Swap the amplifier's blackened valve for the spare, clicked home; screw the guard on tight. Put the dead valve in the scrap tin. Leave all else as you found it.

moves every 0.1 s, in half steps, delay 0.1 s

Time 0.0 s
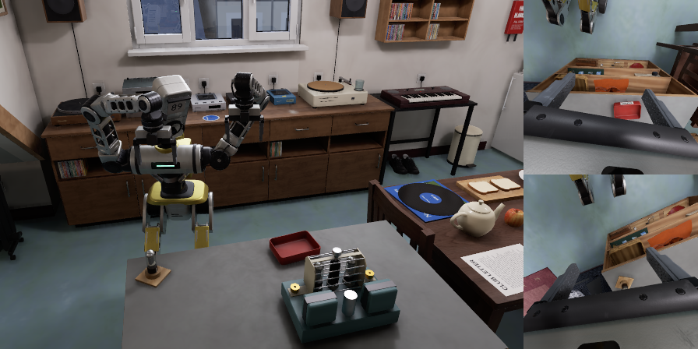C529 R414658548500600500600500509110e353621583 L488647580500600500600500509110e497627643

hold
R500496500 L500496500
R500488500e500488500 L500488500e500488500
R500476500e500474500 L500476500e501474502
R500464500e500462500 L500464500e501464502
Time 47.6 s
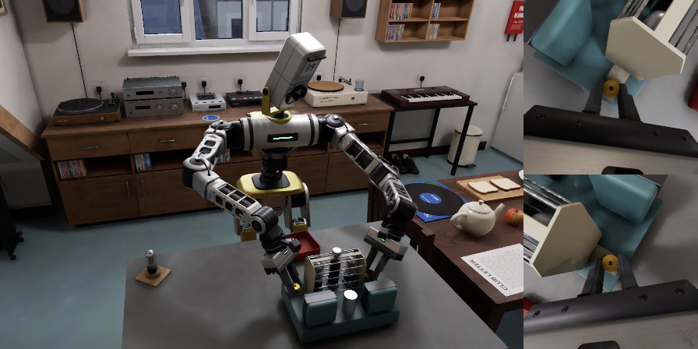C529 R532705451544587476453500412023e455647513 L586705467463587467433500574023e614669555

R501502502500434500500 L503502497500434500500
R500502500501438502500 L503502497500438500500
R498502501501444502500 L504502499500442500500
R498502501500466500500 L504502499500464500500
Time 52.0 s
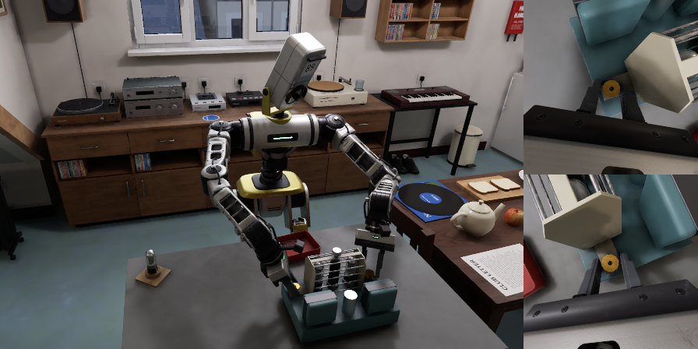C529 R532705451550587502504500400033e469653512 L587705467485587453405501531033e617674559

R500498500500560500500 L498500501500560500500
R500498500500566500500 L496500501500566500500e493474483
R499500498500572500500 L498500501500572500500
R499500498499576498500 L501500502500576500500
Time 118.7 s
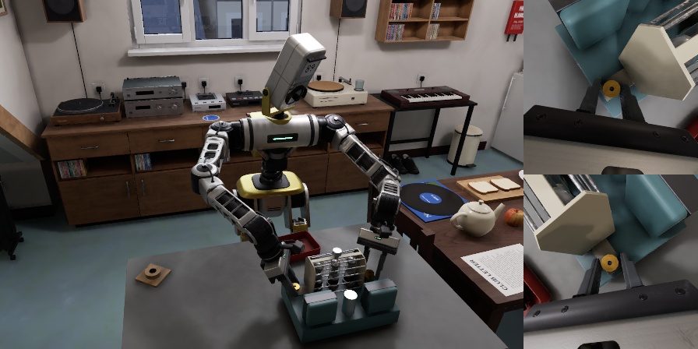C529 R532705451549587497492500400032e461652512 L587705467480587454409501541032e617674559

R501502502500472500500 L502500499501472502500
R499502498498502501468 L500502500500502500468
R499500496498532501500 L498500501500532500500
R497500497498554501500 L500500500500552500500
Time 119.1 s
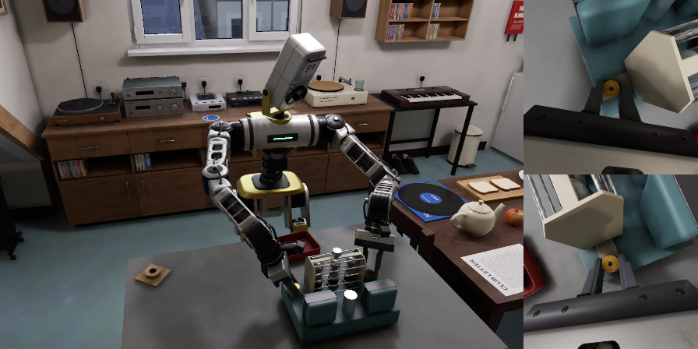C529 R532705451550587503505500400024e470653512 L586705467486587452405500530024e617674559

R497500497500562500500 L500500500500560500500
R497500497500566500500 L500500500500566500500
R497500497500572500500 L500500500500572500500
R497500497500574500500 L501500502500576500500
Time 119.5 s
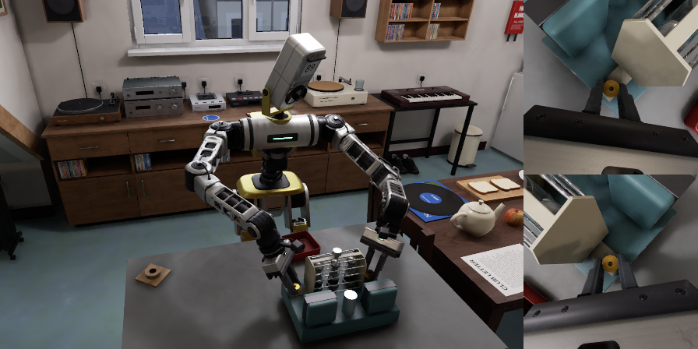C529 R532705451546587479459500409023e457650512 L586705467465587464428500570023e617671557

R498500499500558500500 L501500502500560500500
R498500499500528500500e504480499 L501500502500528500500
R498500501500508500500
hold
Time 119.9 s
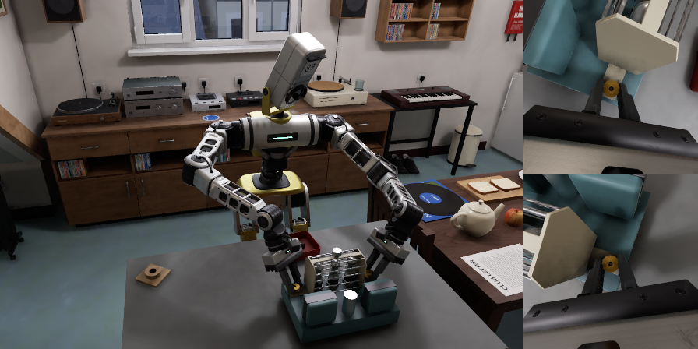C529 R532705451536587465431500428023e455644512 L586705467455587478456500590023e611665551

hold
R498500501500468500510 L502500499500468500510
R499500502500436500500 L503500497500436500509
R499500502500424500500 L501500498500426500500e534536536
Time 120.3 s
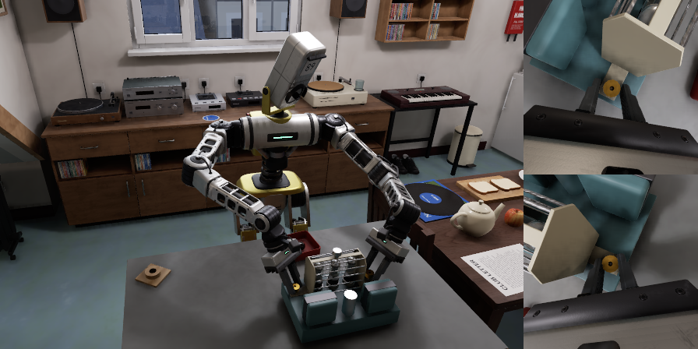C529 R532705451541587471443500418033e455645513 L586705467460587471442500581033e613667553

R502500501500428500500 L499500498500430500500e511540524
R502500501500436500500 L499500498500436500500
R502498501500438500500 L502498499500438500500
R501500502500446500500 L502500499500446500500
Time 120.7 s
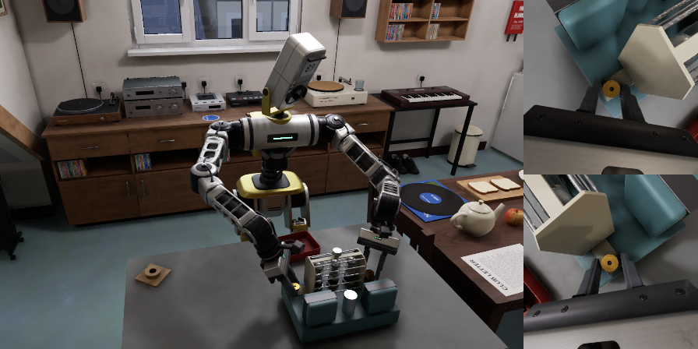C529 R532705451550587496491500400033e461651512 L586705467480587455409501542032e617674559

R501502504500470500500 L502502499501470502500
R500502500498498501467 L500502500501498502468
R499500496498530501500 L498500501500530500500e513482500
R499500496500552500500 L498498501500552500500
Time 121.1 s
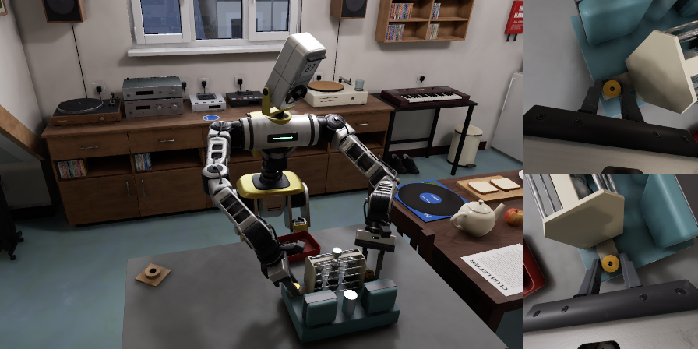C529 R532705451550587503506500400024e470652512 L586705467486587452404500529023e617675559

R499498498500560500500 L500498500500560500500e506476492
R499498496500564500500 L500500500500564500500
R497498497500570500500 L500500500500570500500
R497498497500576500500 L501500502500576500500
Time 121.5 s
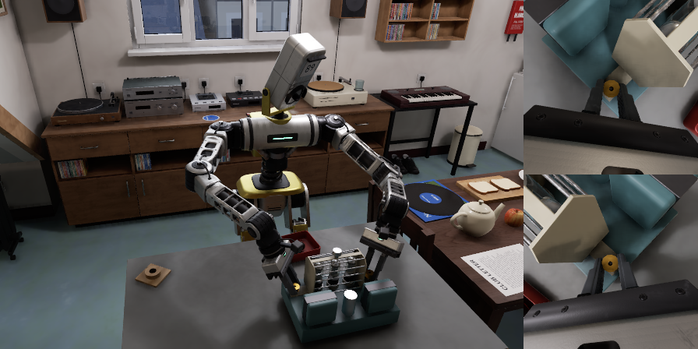C529 R532705451546587480460500408023e457650512 L586705467466587464427500569023e618670558

R498498499500562500500 L501498502500562500500
R498498499500532500500 L500498500500532500500
R500498500500494500510 L502498499500494500510
R500498500500456500509 L503500497499456498500
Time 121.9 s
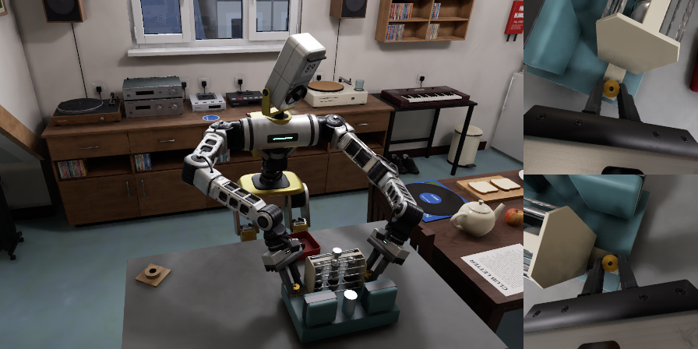C529 R532705451536587466432500427023e455644512 L586705467455587478455500589024e611665551

R501500502500432500500 L502500499500432500500
R501502502500428500500 L500502500500428500500e527532534
R503500503500432500500 L499500498500432500500e506534521
R502500501500436500500 L501500498501436502500
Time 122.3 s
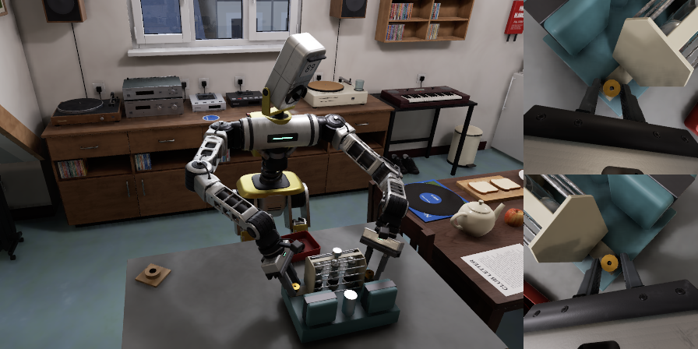C529 R532705451548587486472500404032e457649512 L586705467472587459419501559033e618670558

R501502502498438501500 L502500499501438502500
R501502502498454501500 L502500499500456500500
R501502502500480500468 L500500500500480500467
R499500498500512500500 L498500501500512500500
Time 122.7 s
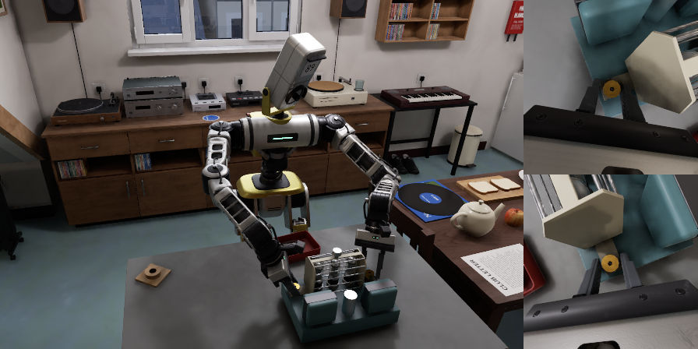C529 R532705451550587505510500401032e470652512 L587705466488587452403500525033e618674559

R497500497500540500500 L502500499500540500500
R497500497500556500500e426498503 L500500500500556500500
R497500497500562500500 L501500502500560500500
R497500497500568500500 L501502502500568500500e491476482
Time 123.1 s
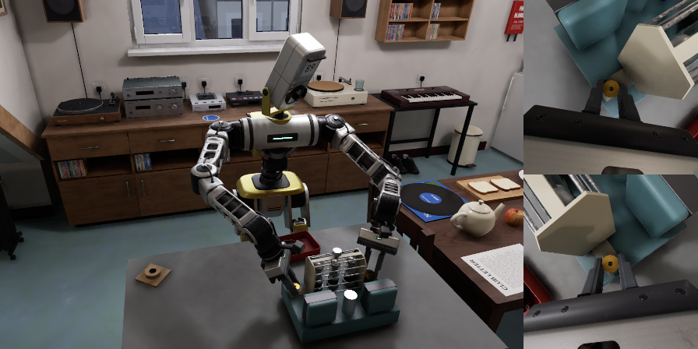C529 R532705451549587490480500402023e461652512 L586705467474587457415500552023e618672559

R497500497500574500500 L501500502500574500500
R497500497500574500500 L501500502500574500500
R498500499500550500500 L501500502500550500500
R498500501500518500510 L502500501500518500510
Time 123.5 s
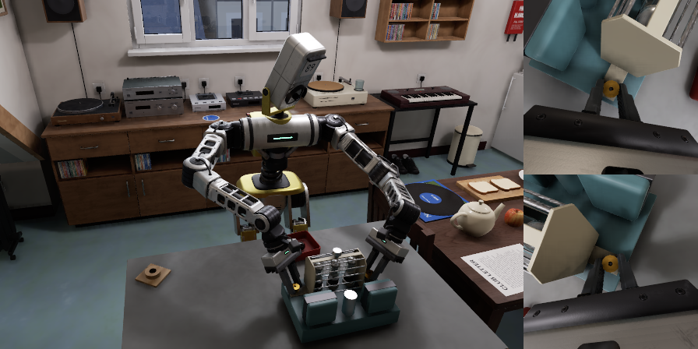C529 R532705451538587467434500425023e455647513 L586705467456587476452500588023e613666553

R498500501500478500509 L502500499502478499509
R501500502500444500500 L501500498500444500500
R501500502500428500500 L501502498500428500500
R503498503500428500500 L502500499500430500500e515538529
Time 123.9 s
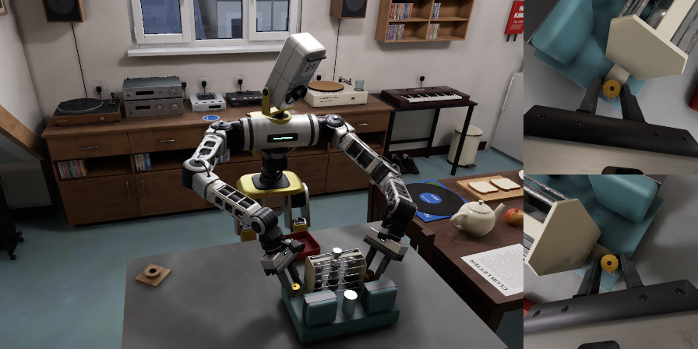C529 R531705451544587477453500412032e455648513 L586705467463587466433500574032e615668555

R502500501500434500500 L499498498500434500500
R502502501498438501500 L501500498500438500500e497524509
R501500502498442501500 L504500499500442500500
R501500502500464500500 L500500500499464502500
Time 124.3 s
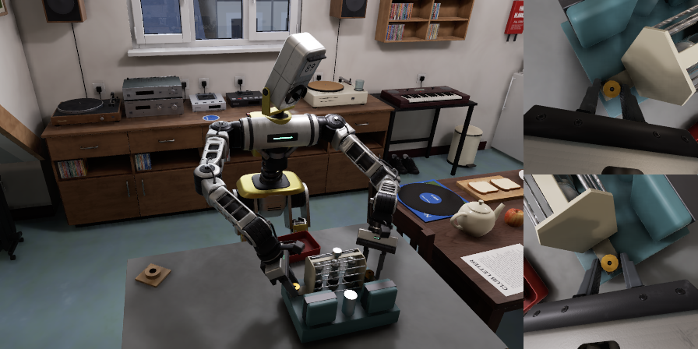C529 R532705451550587500500500400032e464652512 L587705467484587453406501534032e617674559

R500500500500492500468 L498500501498492501468
R499500498498524501500 L500502500500524500500
R497500497498548501500 L498500501502548499500
R497500497500558500500 L500500500502560499500
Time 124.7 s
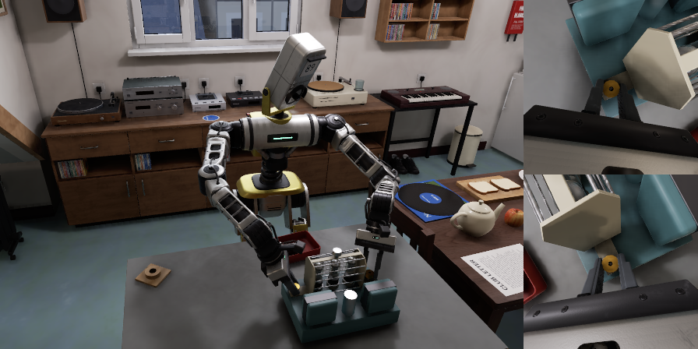C529 R532705451550587499498500400023e467653512 L586705467482586453407501536023e617675559

R497500497500564500500 L501500502502564499500e498474486
R497500497500570500500 L501500502500568500500
R497500497500574500500 L501500502502574499500
R498500499500568500500 L501500502502568499500
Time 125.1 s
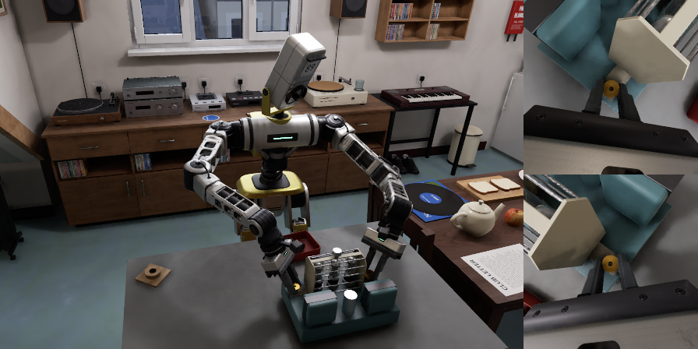C529 R532705451543587475450500413023e456649513 L586705467462587467435500576023e616670556

R498500499500540500500 L501500502500540500500
R498500501500502500510 L502500499500502500510
R498500501500462500500 L502500499500462500509
R499500502500436500500 L502500499500434500500
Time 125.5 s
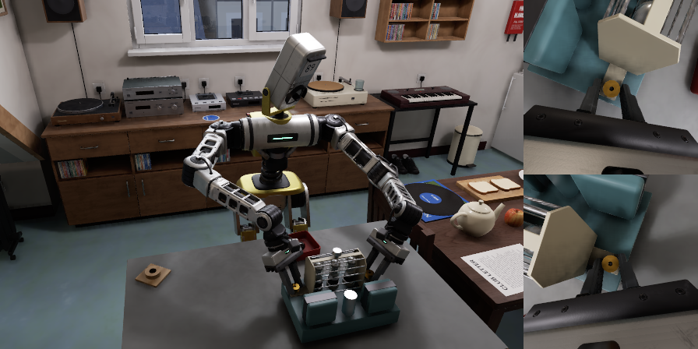C529 R532705451538587468436500424033e455645512 L586705467457587475450500587033e612666552

R501500502500426500500 L500502500500428500500e527536534
R503500503500430500500 L501500498500432500500e504538522
R502500501500436500500 L501500498501436502500
R502500499498438501500 L501500498501438502500
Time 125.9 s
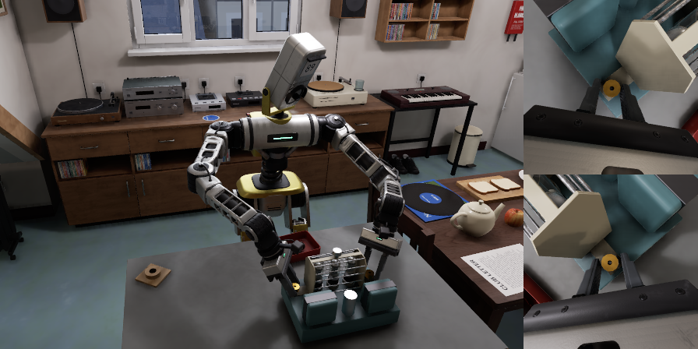C529 R532705451549587491482500402033e459651512 L587705467476587457414501550032e617673558

R501500502500450500500 L502500499498450501500
R501500504500474500500 L500500500500474500500
R500500500498504501467 L500500500500504500468
R499500496498536501500 L498500499500536500500e515478500
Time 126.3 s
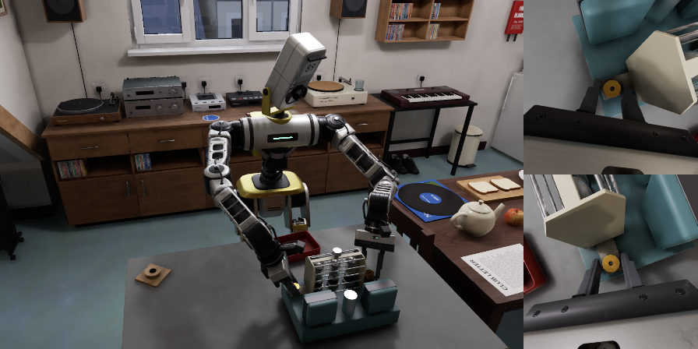C529 R532705452550587505510500401032e471652512 L587705467488587452403500525032e617675559

R497500497500554500500 L498500501500556500500
R497500497500560500500 L501500502502560499500e506474492
R497500497500566500500 L501500502502564499500
R495500497500574500500 L501500502500572500500
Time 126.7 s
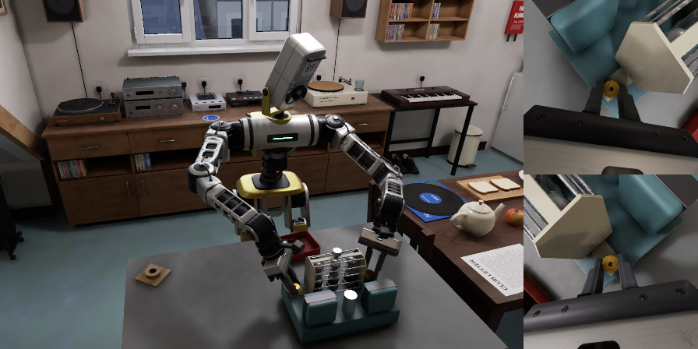C529 R532705451548587485471500404023e459651512 L586705467470587460420500560023e618671558

R495500497500576500500 L501500502500576500500
R496500499500556500500 L501500502500558500500
R496500501500526500510 L502500501500526500510
R498500501500488500509 L504500499500486500509
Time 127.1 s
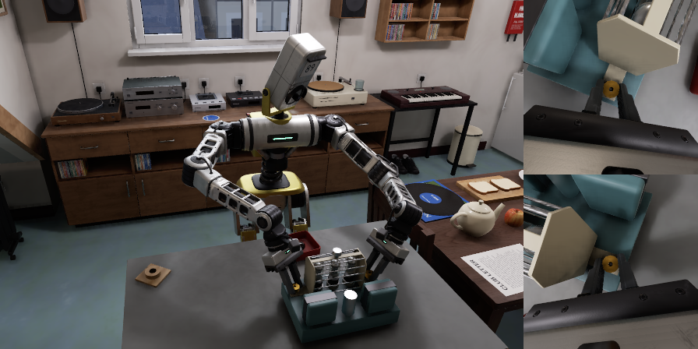C529 R532705451536587466432500427023e455645512 L586705467455587478455500590023e612665552

R499500502500450500500 L504500499500448500500
R501500502500428500500 L500502500500428500500
R501502502500426500500 L500502500500428500500e519536530
R502500501500432500500 L499500498500434500500e501536518
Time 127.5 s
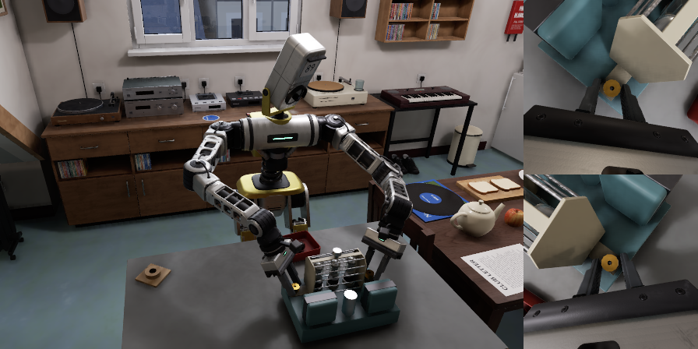C529 R532705451546587482463500407032e455649513 L586706467468587462425501566033e618668557

R502500501500438500500 L501500498500438500500
R501500502498440501500 L502500499501440502500
R501502502498460501500 L502500499501460502500
R501502502500486500468 L500500500500486500468
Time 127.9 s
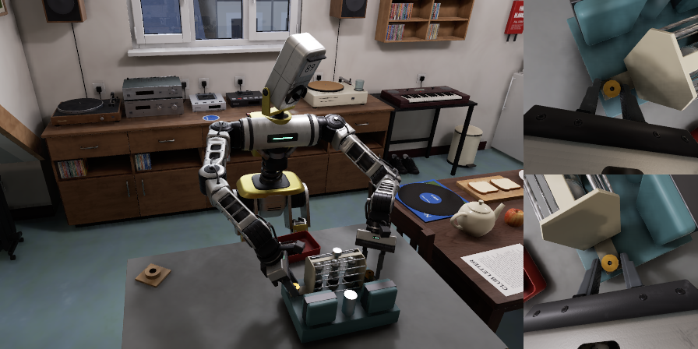C529 R532705451550587504507500400032e468652512 L587705467487587452404500527032e618674559

R498500499500518500500 L498500501500518500500
R499500496500544500500 L500500500500544500500
R499500496500558500500 L500500500500558500500
R497500497500564500500 L500500500500562500500
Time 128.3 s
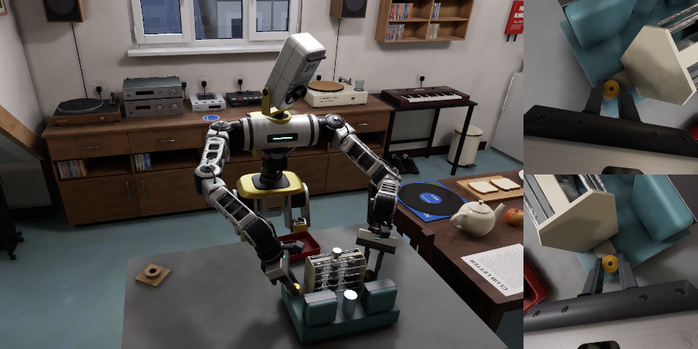C529 R532705451550587495489500401023e464652512 L586706467478587455410500544023e618673559

R497500497500568500500 L501500502500568500500e492470481
R497500497500574500500 L501500502500574500500
R498500499500570500500 L501500502500572500500
R498500499500544500500 L501500502500544500500
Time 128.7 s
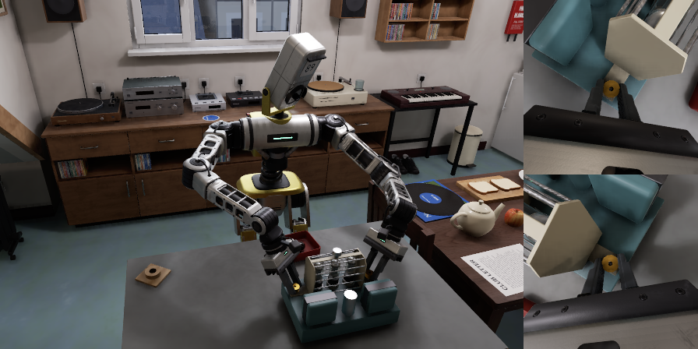C529 R532705451540587470441500420023e455647513 L586706467458587472445500583023e615668555

R498500501500510500510 L502500499500510500510
R500500500500472500509 L502500499500470500509
R500500500500440500500 L502500499500440500500
R501498502500426500500 L502500499500428500500e529536535
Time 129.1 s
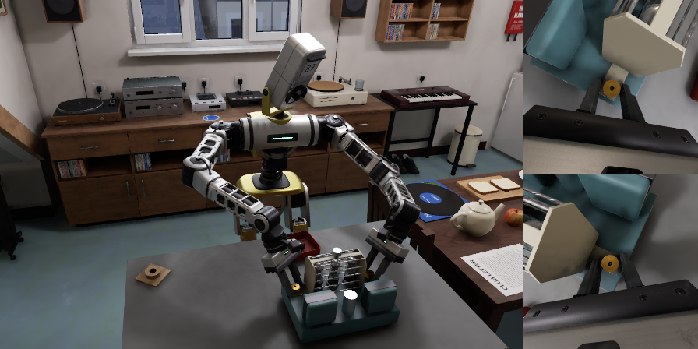C529 R532705451541587472443500418032e455646513 L586706467460587471441500581032e614666553

R503500503500428500500 L499500498500430500500e507542525
R502500501500434500500 L501500498500434500500
R501502502498438501500 L501500498500438500500
R501500502498446501500 L502500499500446500500
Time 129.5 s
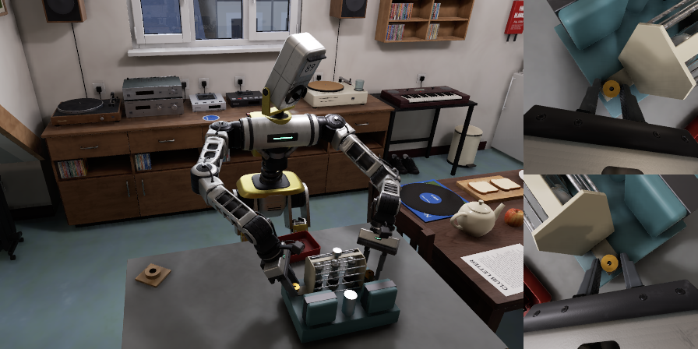C529 R532705451550587496491500400032e461652512 L587705467480587454409501542032e617673559

R501500502500470500500 L500500500501470502500
R500500500500498500468 L500500500501498502468
R499500498498530501500 L498500501500530500500
R497500497498552501500 L498500501500552500500
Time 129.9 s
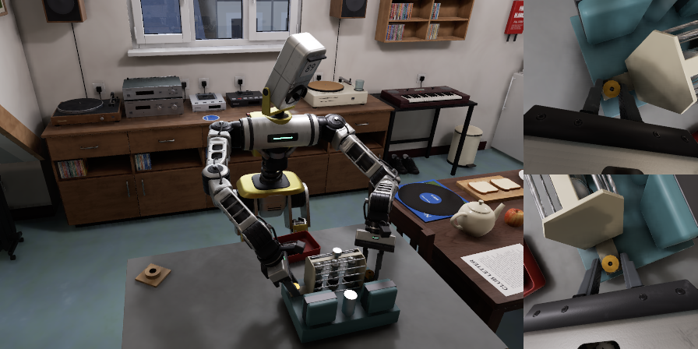C529 R532705451550587503506500400024e470652512 L586706467486587452404500529024e617674559

R499500496500560500500 L500500500500560500500
R499500496500564500500 L501500502500564500500
R497500497500570500500 L501500502500570500500
R497500497500576500500 L501500502500574500500
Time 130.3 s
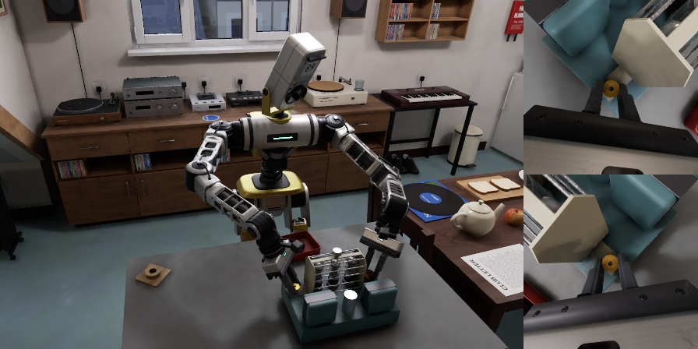C529 R532705451546587480460500408023e457650512 L586706467466587464427500569023e617671558

R498500499500562500500e500460500 L501500502500562500500
R498500499499532498500 L501500502500532500500
hold
hold
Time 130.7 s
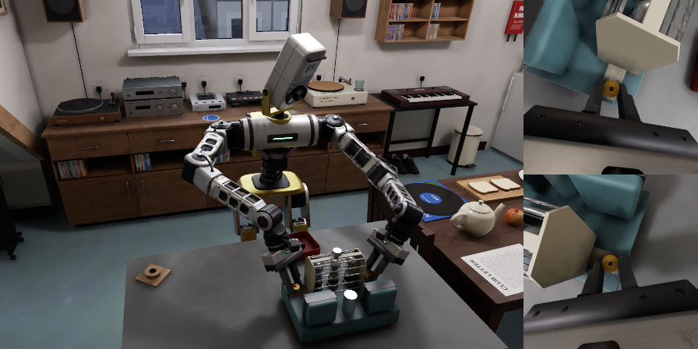C529 R532705451536586465431500428023e455643512 L586706467455587478456500590023e611666551

R500500500500468500510 L504500499499468498510
R500500500501436502509 L503500497499436498500
R501500502500426500500 L502500499500424500500
R503500503499430498500 L499500498501430502500e512536526
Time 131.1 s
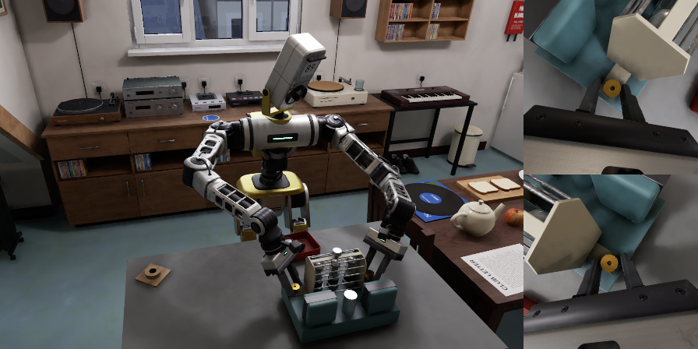C529 R532705451544587478455500410032e455646512 L586705467465587465431501572033e615669555

R502500501500434500500 L501500498501436502500
R501500502500438500500 L502500499500438500500
R501500504500446500500 L502500499500446500500
R501500502498468501500 L500500500500470500500
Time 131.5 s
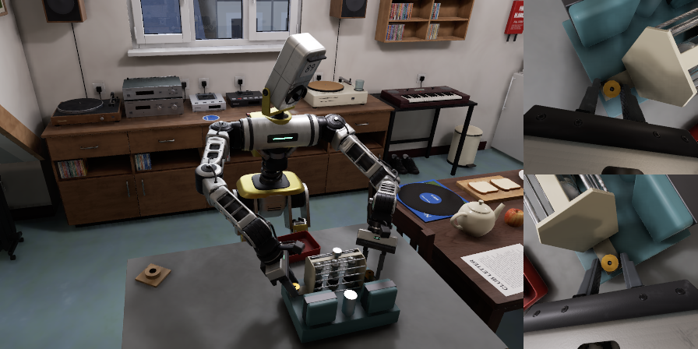C529 R532705451550587501502500400032e465652512 L587705467485587453405501532033e617675559

R500502500498498501468 L500500500500498500467
R499502496500530500500 L498502501500530500500e511484501
R497500497500552500500 L500500500500552500500
R497500497500562500500 L500500500500560500500e506476492
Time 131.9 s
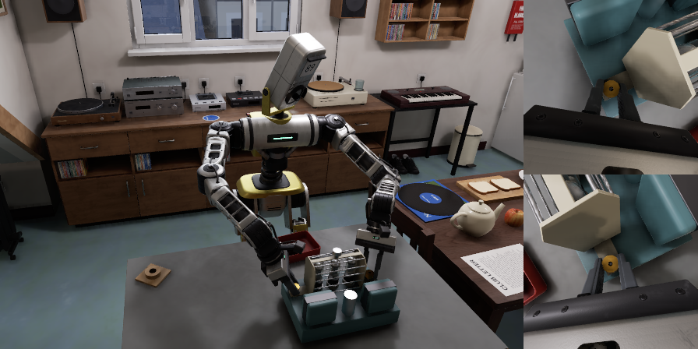C529 R532705451550587498496500400023e466652512 L586705467481587454408500538023e618674559

R497500497500564500500e449472505 L501500502500564500500
R497500497500570500500 L501500502500570500500
R497500497500574500500 L501500502502572499500
R496500499500562500500 L501500502500562500500
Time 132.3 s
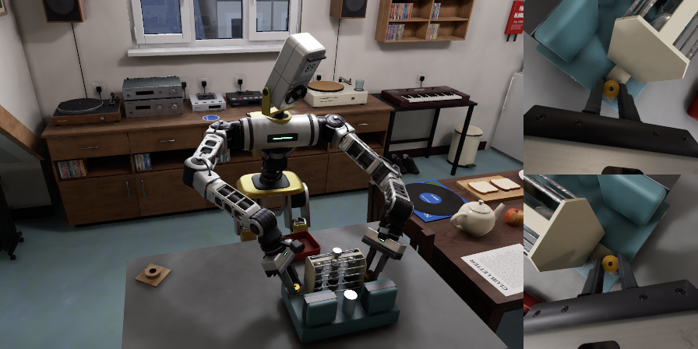C529 R532705451543587474448500415023e456646512 L586705467461587469437500578023e617669556

R498500499500534500500 L502500501500534500500
R498500501500498500510 L502500499500500500510
R498500501500460500500 L504500499500462500500
R501500502500436500500 L502500499500436500500
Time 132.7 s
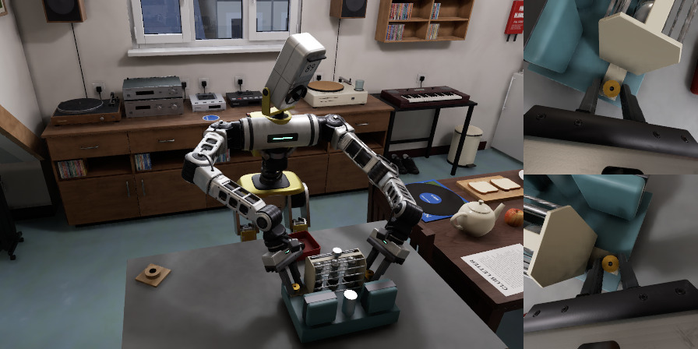C529 R532705451538587468436500423033e456642512 L586705467457587475449500586033e612665552

R501500502500428500500 L500502500500428500500e529532533
R503500503500432500500e532538497 L499500498500432500500e509534522
R502500501500436500500 L501500498500436500500
R500502500500438500500 L501500498501438502500
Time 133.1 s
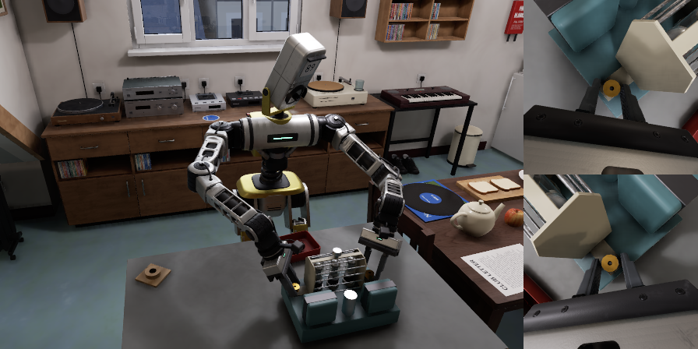C529 R532705451549587491482500402033e459650512 L586705467476587457414501550033e618672559

R501500502500450500500 L502500499501450502500
R501500504498474501500 L500500500500474500500
R499500498498506501467 L498500501500506500467
R496500495498536501500 L498500501500536500500
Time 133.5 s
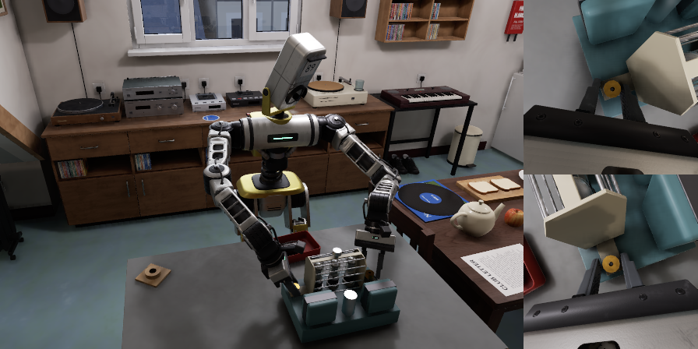C529 R532705452550587505510500401033e471652512 L587706467488587451403501525030e618674559

R499500496500554500500 L500500500500554500500
R499498498500560500500 L500500500500560500500
R499498496500566500500 L500500500500566500500
R499498496500572500500 L501500502500572500500
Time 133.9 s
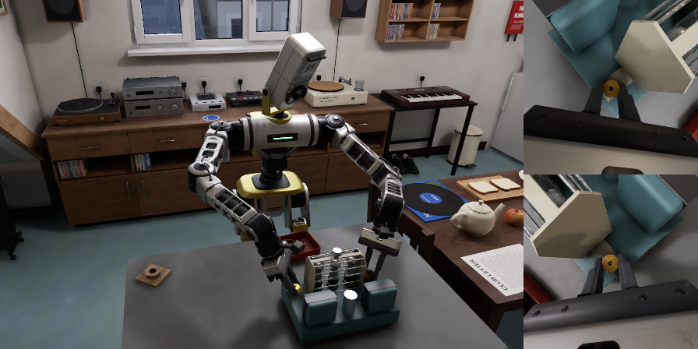C529 R532705451547587485470500404023e459651512 L586706467470587460420500561023e618672558

R499498496500576500500 L501500502500574500500
R499498498499556498500 L501500502500556500500
R499498498499526498510 L502500501500526500510
R500500500500486500500 L502500499502486499509
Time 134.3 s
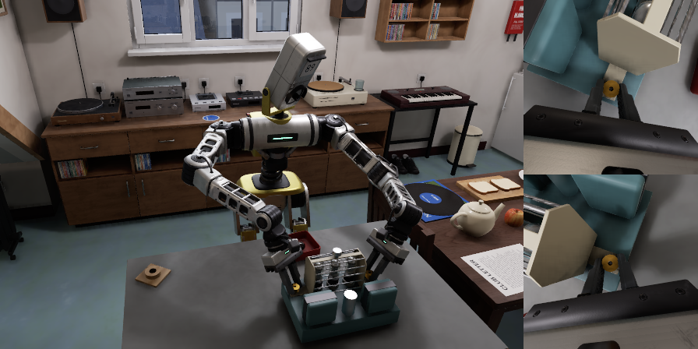C529 R532705451536587466432500427023e455644512 L586706467455587477455500589029e612666552

R501500502500450500500 L499500498500448500500
R501502502500430500500 L501502498500428500500
R501500502499428498500 L502500499500428500500e522534531
R503502503499432498500 L501500498500434500500e504534520
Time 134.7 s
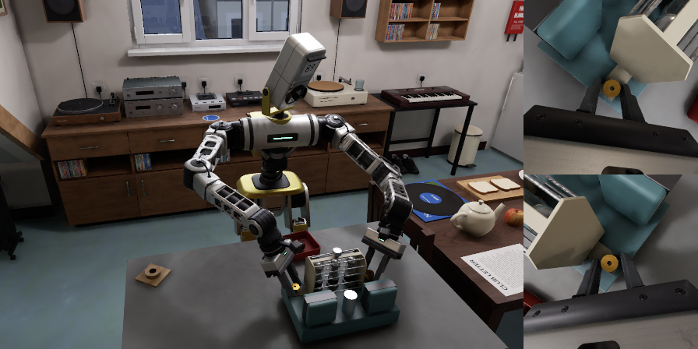C529 R532705451546587481463500407033e456648512 L587706467467587463425500566032e617669556

R501502502500436500500 L501500498500438500500
R501500502498440501500 L502500499500440500500
R501500502498460501500 L502500499500460500500
R501500502500486500467 L500500500500486500468
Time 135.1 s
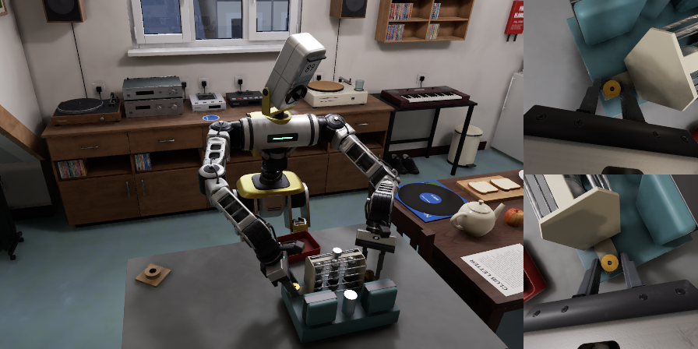C529 R532705451550586503507500400033e467652512 L587706467487587452404501527032e617674559

R499500498500518500500 L498500501500518500500
R499500496501544502500 L500500500500544500500
R499500496500558500500e434476501 L500500500500558500500
R499500496498562501500 L501500502500562500500
